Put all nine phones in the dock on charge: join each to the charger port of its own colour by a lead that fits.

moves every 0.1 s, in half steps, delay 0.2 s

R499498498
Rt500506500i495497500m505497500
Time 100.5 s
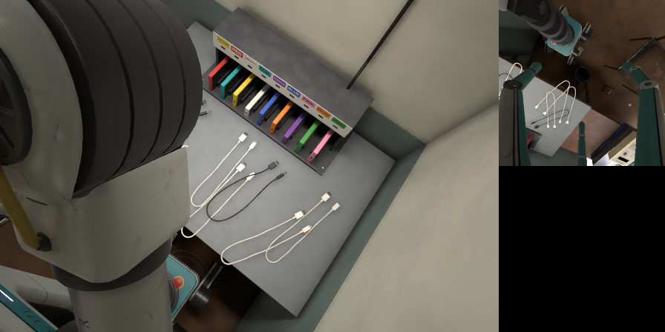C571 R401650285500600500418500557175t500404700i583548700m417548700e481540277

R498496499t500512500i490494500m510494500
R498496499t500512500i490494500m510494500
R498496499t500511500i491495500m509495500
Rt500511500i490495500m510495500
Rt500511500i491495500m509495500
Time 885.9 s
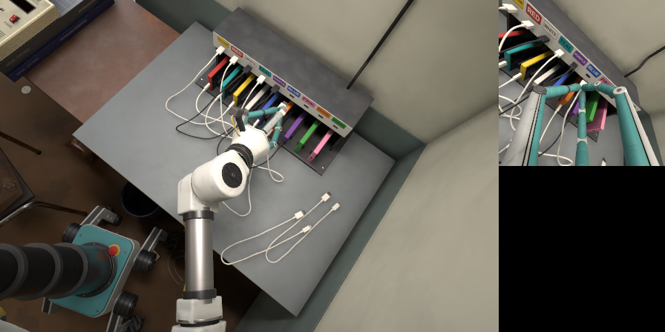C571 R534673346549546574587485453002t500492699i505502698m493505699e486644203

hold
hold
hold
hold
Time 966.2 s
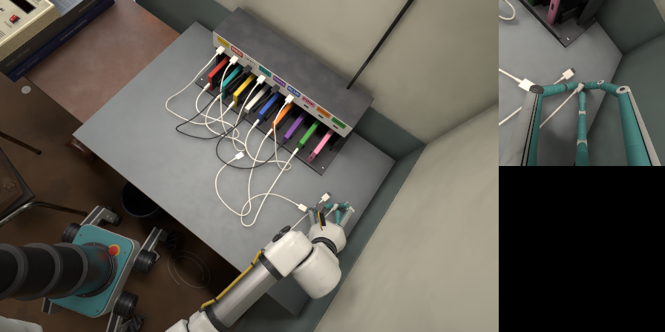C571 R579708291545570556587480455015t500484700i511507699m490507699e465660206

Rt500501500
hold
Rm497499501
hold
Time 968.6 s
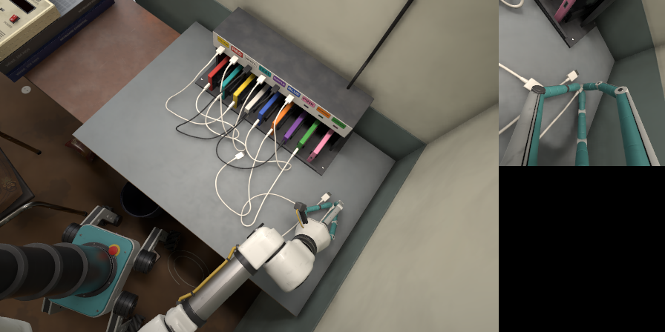C571 R577709292558560554581460457007t500489699i508505699m491505699e454665207

R498498501t500505498i495497498m506496497
Ri494496498m507495497
R496500499t500506498i494497498m507494497
hold
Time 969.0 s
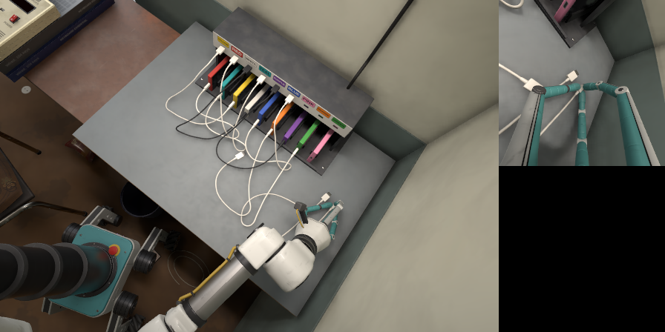C571 R577709292558560554581460457004t500490699i506503698m493505699e454665207

Rt500505499i498499500m504495499
Rm504495498
hold
Ri497499499m505494498
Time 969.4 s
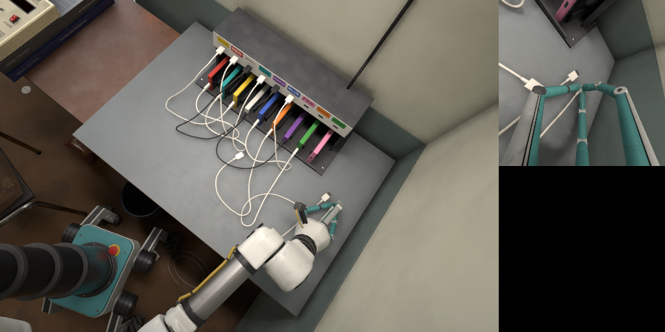C571 R576709292559560555581460457004t500491699i506503698m493505699e454665207

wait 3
R498494501
R498490501
R498482501
R498476499
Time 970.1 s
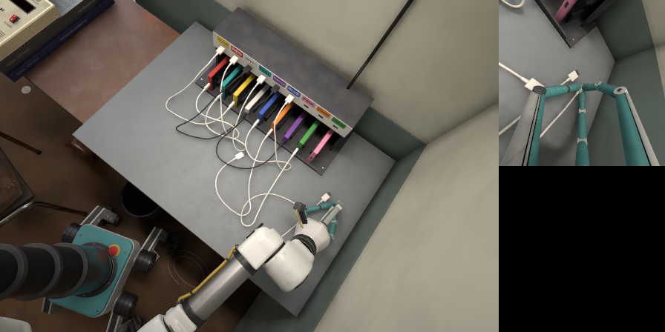C571 R576709292558560554581460457003t500491699i506503698m493505699e454665207

R498474499m504493497
R498474499
R498476501
R498482501
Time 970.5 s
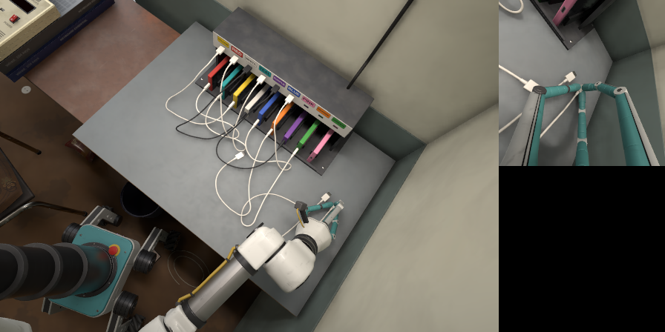C571 R576705292558560554581460457003t500491699i505503698m492505699e454665206

R498488499
hold
hold
hold
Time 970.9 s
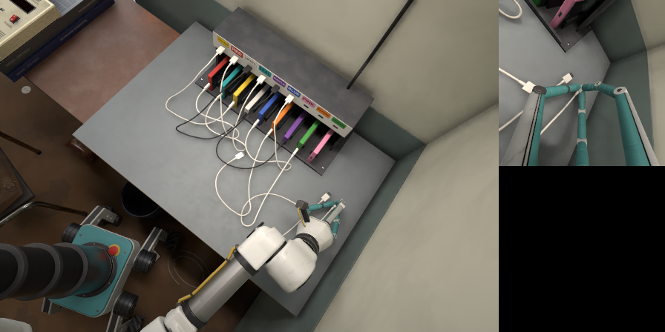C571 R576703292558560554581460457003t500491699i505503698m492504699e454665206

R498496501
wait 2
R492488502t500509497i494496497m509491496
R485478506501498496500t500510496i492495496m511490495
R469472513505496490500
R455474524510494485500t500510496i494496498
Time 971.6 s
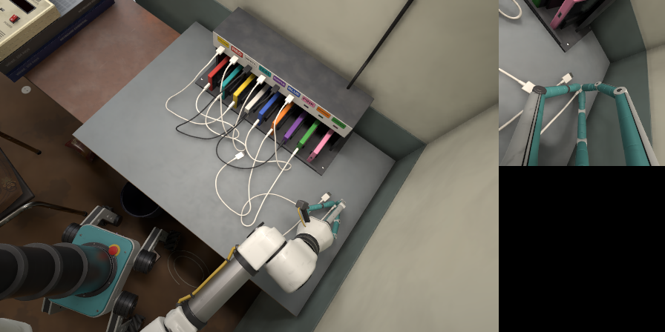C571 R576703293559560555581460457002t500491699i505503697m493504699e454665206

R443480531515492481500
R440488538517490480500
R440496543517490478500
R440500545517490478500
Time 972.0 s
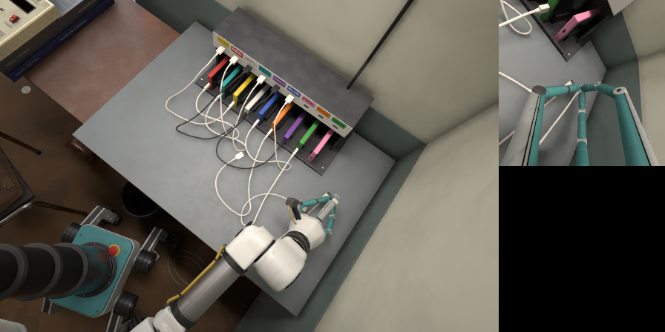C571 R570699297561552559579456457002t500491698i504502697m493504699e446667206

R444504550517490478500
R447506553517490478500m510489494
R455508559515490481500
R464508563513492481500
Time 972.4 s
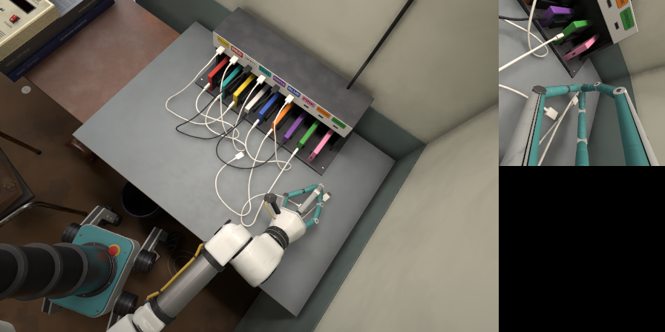C571 R561698305563540567576451458002t500491698i504502697m493504699e437669207

R473508558509494487500
R481506549506496492500
R487502535
R492500523
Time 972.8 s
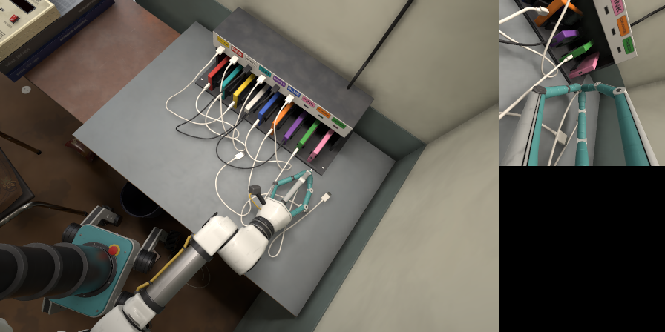C571 R556699315563529572573447457001t500491698i504502697m493504699e434671212

hold
hold
hold
Rt500511496i495497498m510488495
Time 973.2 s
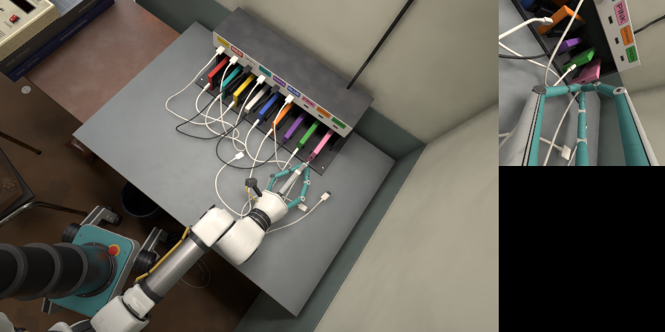C571 R555700318563528572573446457001t500491698i504502697m493504699e434671214

hold
hold
hold
hold
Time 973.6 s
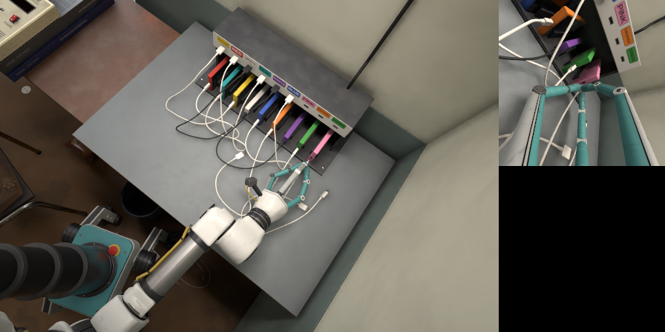C571 R555700319563528572573446457002t500491698i504502697m493504699e434672214

R501496504502500508500
R504496507505498515500
R507496508i496498498m511488494
R507498508
R504498507503500503500
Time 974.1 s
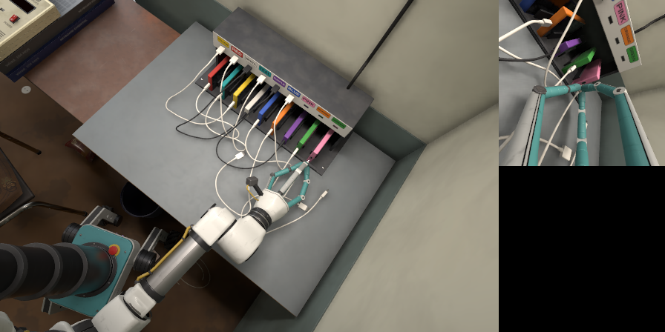C571 R556700319561530573575450457002t500491698i504502697m493504699e436671214

R504498505
R503498503
Rt499512495i497498499
hold
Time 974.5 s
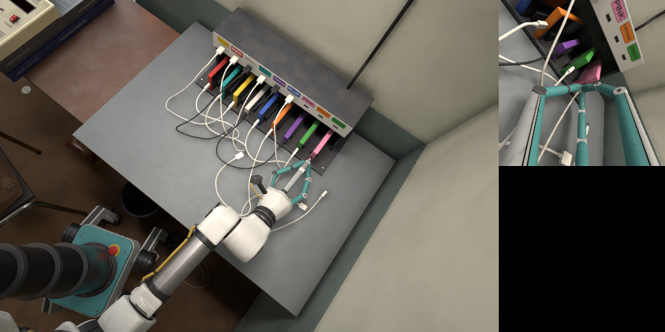C571 R557700320560530574577453456002t500491698i504502697m493504699e438671214

hold
hold
R498498501
hold
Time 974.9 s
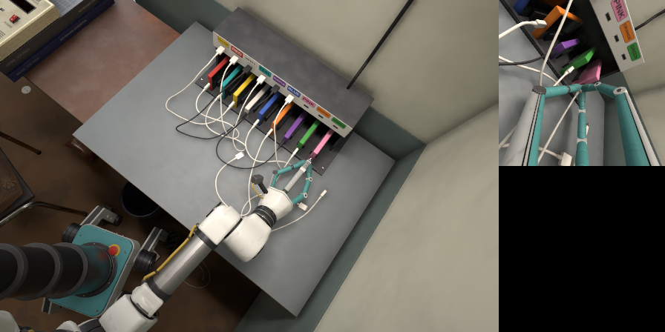C571 R557700321561530574577453456002t500492698i504503697m493504699e438671214

hold
hold
hold
hold
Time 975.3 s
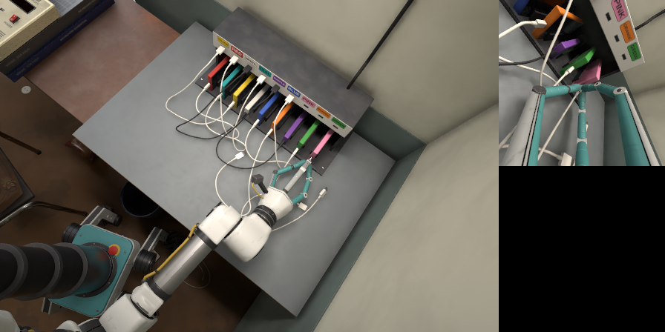C571 R557700321561530574577453456002t500492698i504503697m493504699e438671214

hold
hold
hold
Rt499511496m512487493
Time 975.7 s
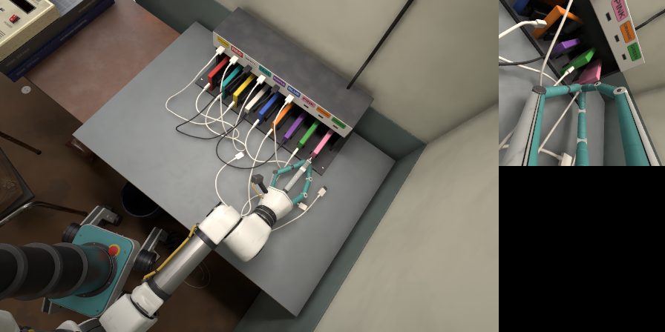C571 R557700321561530574577453456002t500492698i504503697m493504699e438671214

hold
hold
hold
hold
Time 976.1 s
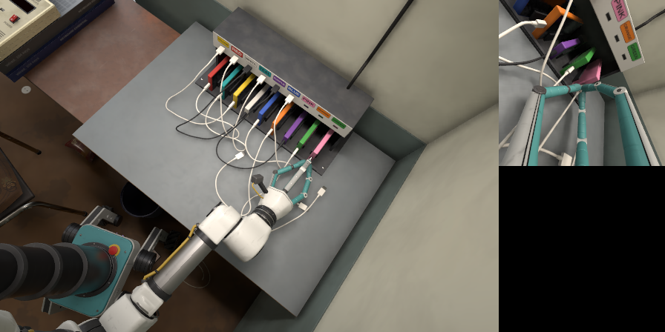C571 R557700321561530574577453456002t500492698i504503697m493504699e438671214

R498496501500502500500
R497498503500504500500
hold
R499498504499504502500
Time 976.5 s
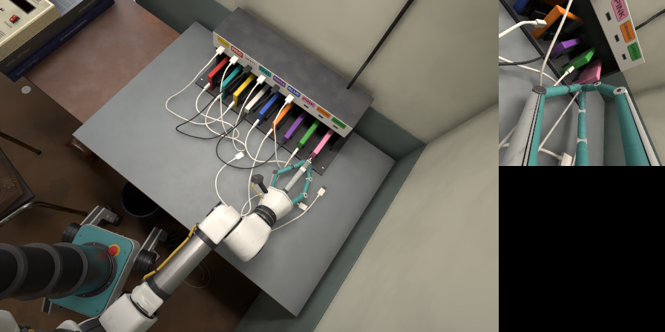C571 R557700321561530573576453456002t500492698i504503697m493504699e437672215

hold
R501496504497502503500t499511496i498498500
R501496504495500504500
R501496504493500504500
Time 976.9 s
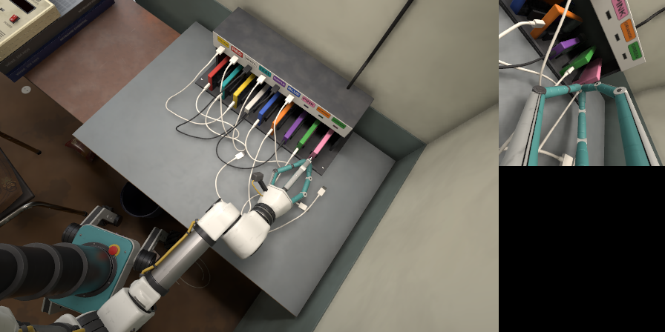C571 R557700321562532572576453455002t500492698i505503697m493504699e436672218

Rt499513495i495496498m513485493
R501496502t499514495i492495497m515484492
Rt499516494i490494496m517483491
Rt499516494
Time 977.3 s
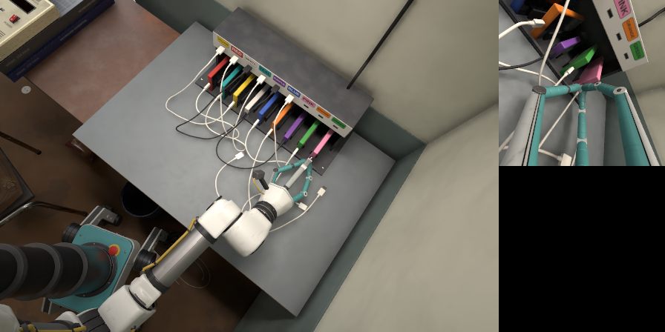C571 R557700321561535571577454456002t500492698i505503698m493504699e436672219

R501498502t499515494m516484491
Rt499514494m515484491
hold
hold
R501498504497500503500t499515494i491495496m516484491
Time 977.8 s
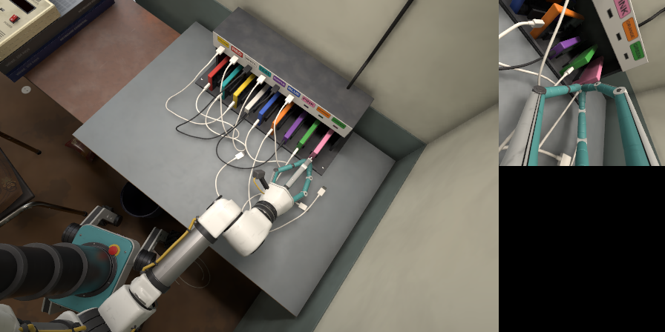C571 R558700321561535571577454456001t500492698i504502697m493504698e437672219

R501496504493500504500
R504496505492500507500
R504496505492500507500
R504496507493500506500
R504496507493500504500
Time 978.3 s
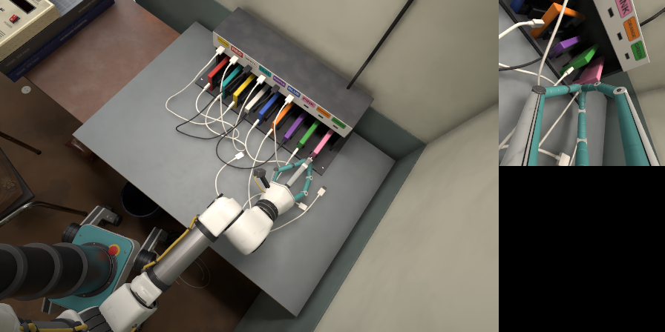C571 R558700321560538570578454458001t500492698i504502697m493504698e438673220

R505494509495500504500t499515495i492496498
R503494510495500504500
hold
hold
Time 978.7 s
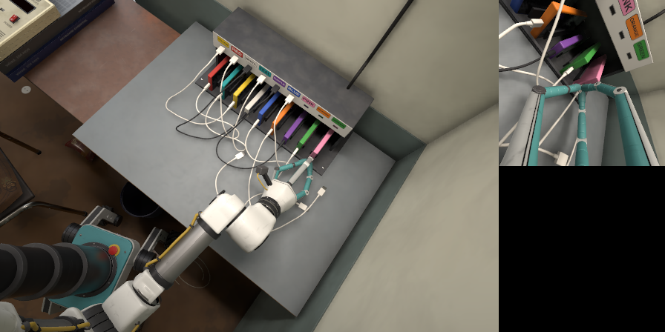C571 R558700322559542568579455459001t500492698i504502697m493504698e439673221

R502498506
hold
hold
hold
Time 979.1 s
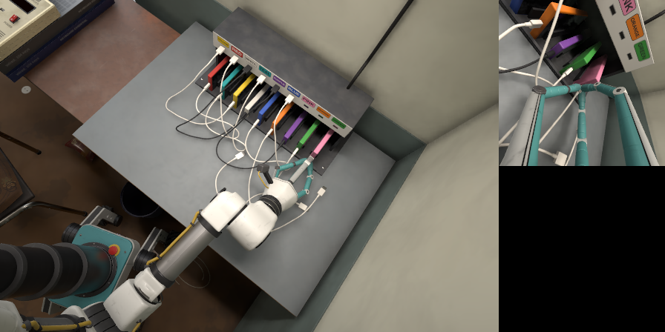C571 R558700322559544568580455460001t500492698i504502697m493504698e439673222

R502498508
R502498508498500501500
R503498510
R505498509
R505498511498500501500
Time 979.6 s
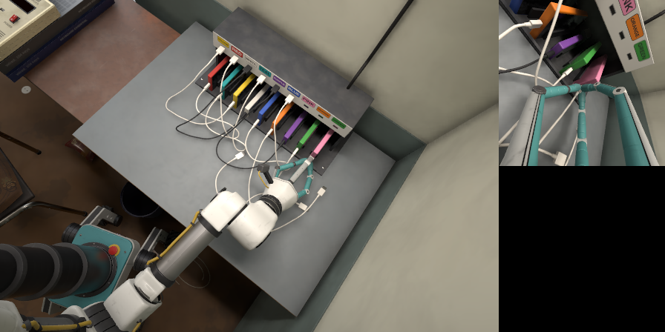C571 R558699322559544568580455460001t500492698i504502697m493504698e440673222

R505498511
Rt499515494i494496497m515484491
hold
hold
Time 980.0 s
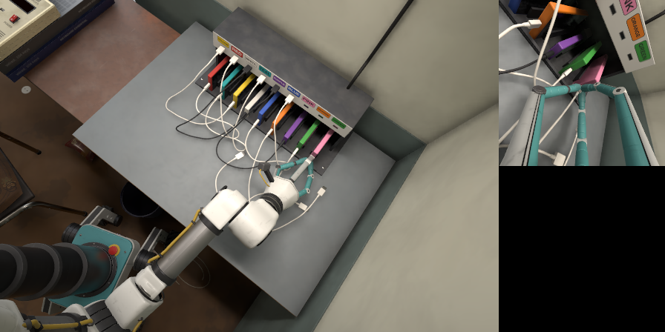C571 R559699323559545567580455460001t500492698i504502697m493504698e440673223

hold
hold
R499498502t499513495i496497499m513484492
R496498499t499512496i497498499m512485493
R494498495t499511496i497498500m512486494
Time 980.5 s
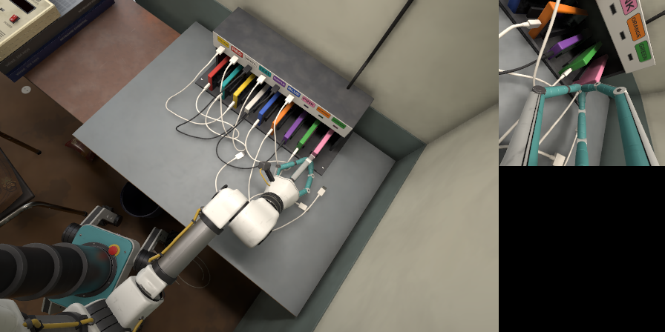C571 R559699323559546567580455460001t500492698i504502697m493504698e440673223

R494498493t499511496m511487494
Rt499511496i497498499
R494498495t499510497
Rt499506498i501500500m507491496
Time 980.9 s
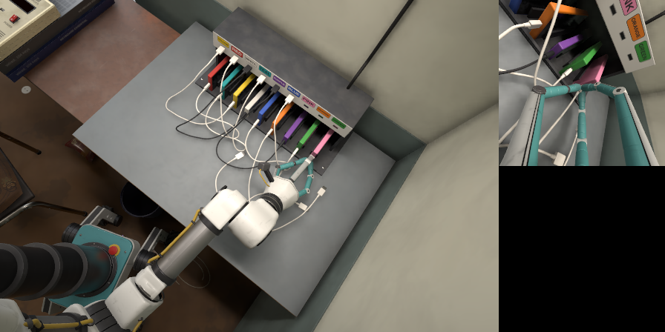C571 R558699322559545567580455460002t500491698i505502698m493504699e440673222

hold
Rt499508497m508491496
Ri499500500
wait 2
Rt500504499m504495498
R498498501t500499500i500499500m500499500
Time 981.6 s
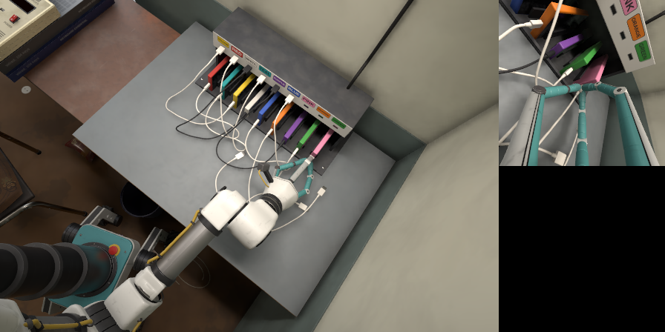C571 R558699322559545567580455460003t500491698i506503698m493505699e439673222

Ri501500500m499500500
Rt500498500i502501500m498500500
R495496497t500498500i503502500m498501500
R492492494t500497500i503502500m497501500
R488488487e505494476
R484482480i503502500m497501500e502494470
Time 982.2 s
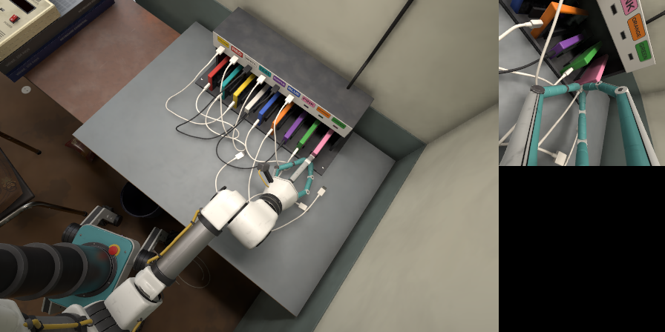C571 R558699322559545567580455460010t500488698i509505698m490507699e439673222

R479476471500498500500t500498501i504502501e495492462
R475470464t500498501i504502501m498501500e487494462
R476470461499502502500t500498501e485494465
R482470459499506502500e486496473
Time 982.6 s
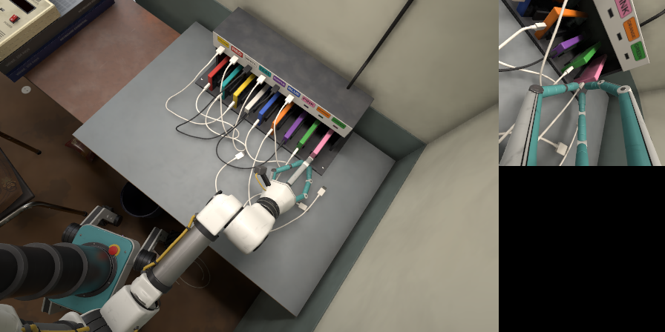C571 R555697318558546567580455461016t500485699i513507699m487508699e437672217

R488474453497508505500t500499500i501501500m499500500e487496479
R495476447495510506500e488496481
R503482439493512506500
R509492437493512506500t500503500i498499500m502499500
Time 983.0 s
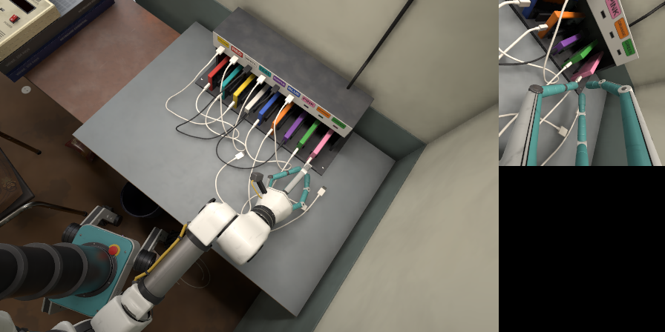C571 R553693312559547565580456459019t500484699i514508699m486508699e435671214

R516504435493512506500t500503499i497498499m503498499
R521514437493512506500t500506498i492495497m508495497
R525522443493512506500t500500501i500501500m500500501
R527526448493510504500t500503500i497499500m503499500
